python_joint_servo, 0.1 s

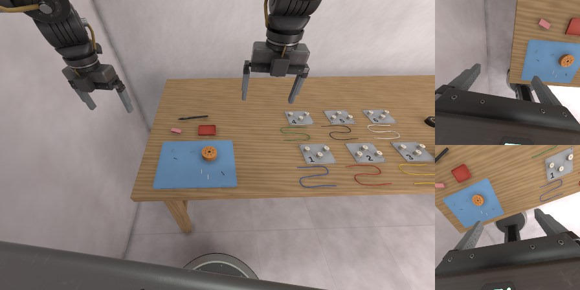R joints 146 -2 -142 94 -32 52 -172, 522 -75 1100, 0 0 -100, 0 -100 0, 110. L joints 136 42 -132 102 -75 29 141, 505 382 1038, 0 0 -100, 0 -100 0, 110. Torso joints 669. Camera 127 10 1361, 64 8 -77, 12 -99 0
right.servo_j([2.542, -0.039, -2.483, 1.639, -0.551, 0.913, -3.011])
right.gripper.move(0.110)
left.servo_j([2.367, 0.740, -2.308, 1.785, -1.313, 0.514, 2.468])
left.gripper.move(0.110)
torso.move(0.669)

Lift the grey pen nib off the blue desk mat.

right.servo_j([2.529, -0.023, -2.466, 1.641, -0.562, 0.902, -2.952])
left.servo_j([2.352, 0.733, -2.301, 1.793, -1.299, 0.506, 2.456])
left.gripper.move(0.070)
